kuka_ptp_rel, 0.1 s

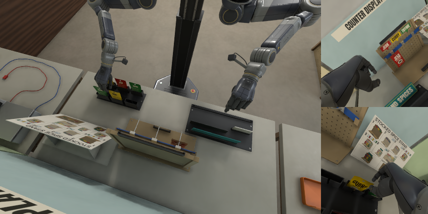R joints 81 74 -106 108 33 -48 56, 497 -330 135, 14 -1 -99, 98 -13 14, 4, tips 15 33 124, 16 60 125, 7 44 74, -10 40 66, -22 39 59. L joints 86 99 -98 114 62 -21 37, 515 293 296, 40 -10 -91, -88 23 -42, 9, tips 15 -30 124, 15 -64 126, 6 -44 74, -10 -40 66, -22 -39 60. Torso joints 593. Base. Camera 870 99 874, -42 -13 -90, -29 96 0

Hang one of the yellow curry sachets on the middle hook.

R: PTP_REL {A1 0.08, A2 -0.23, A3 -0.19, A4 -0.12, A5 -0.29, A6 0.15, A7 0.01}
R: GRIP(0.0)
R: SET_index({index_x 0.1, index_y -1.8, index_z 0.1})
